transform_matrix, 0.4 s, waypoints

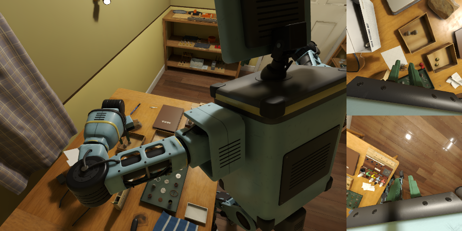R 438 -265 334, 0 0 -100, 1 -100 0, 23. L 357 477 163, 0 0 -100, 8 -100 0, 23. Base. Camera -186 485 843, 62 -30 -72, -44 -90 0
right matrix: 1.000 0.010 0.002 0.438 0.010 -1.000 -0.002 -0.265 0.002 0.002 -1.000 0.334; gripper: 0.023
left matrix: 0.997 0.077 0.001 0.357 0.077 -0.997 0.005 0.477 0.001 -0.005 -1.000 0.163; gripper: 0.023
base: 0.000 0.000 0.000

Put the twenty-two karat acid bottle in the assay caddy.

right matrix: 1.000 0.010 0.002 0.438 0.010 -1.000 -0.003 -0.265 0.002 0.003 -1.000 0.334
left matrix: 0.956 0.294 0.001 0.362 0.294 -0.956 0.013 0.609 0.005 -0.013 -1.000 0.147
